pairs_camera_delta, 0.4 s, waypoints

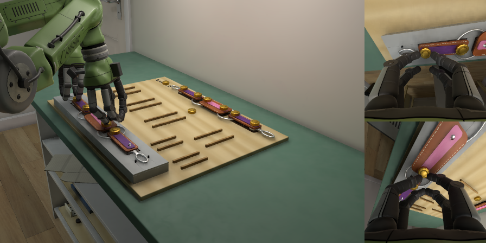R -171 -11 871, 19 91 38, 29 -42 86, 8, tips 16 -13 146, 18 11 146, -18 5 145, -18 -4 145. L -323 -81 1014, -14 91 38, 46 40 -79, 19, tips 18 17 147, 18 -17 146, -18 -17 147, -18 17 147. Base. Camera 442, 2 -90 -43

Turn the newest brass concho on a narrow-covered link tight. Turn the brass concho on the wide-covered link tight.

R: position x=-6 y=+3 z=-2 rotation rx=-0.4 ry=+8.5 rz=+4.7 grip=-8 thumb thumb_x=+3 thumb_y=+32 thumb_z=-21 index index_x=+0 index_y=-43 index_z=-33 middle middle_x=+0 middle_y=-42 middle_z=-35 ring ring_x=+0 ring_y=+42 ring_z=-35 | L: position x=+0 y=+0 z=+0 rotation rx=+0.0 ry=+0.0 rz=-0.1 thumb thumb_x=+0 thumb_y=+0 thumb_z=+0 index index_x=+0 index_y=-1 index_z=+1 middle middle_x=+0 middle_y=+0 middle_z=+0 ring ring_x=+0 ring_y=+0 ring_z=+0
